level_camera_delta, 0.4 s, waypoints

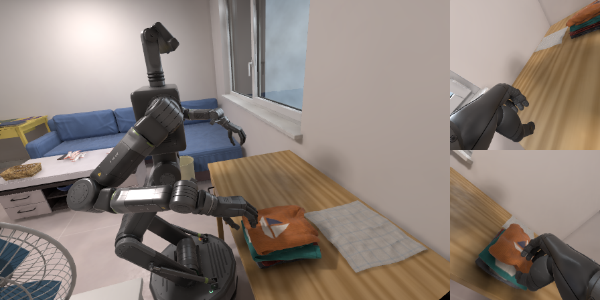R 24 470 510, 34 94 7, 92 -35 21, 32, tips 15 24 124, 21 70 126, 4 70 125, -12 70 121, -27 72 109. L 45 454 1170, 16 98 -8, -88 18 43, 33, tips 15 -23 124, 21 -71 125, 4 -71 125, -12 -71 122, -28 -73 109. Base. Camera 1362, -3 39 92, 100 7 0

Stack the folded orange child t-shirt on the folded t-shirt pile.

R550430530500488500501t500500500m500500500r500500500l500500500 L500500500500500500501t500500500i500500500m500500500l500500500 B500500500
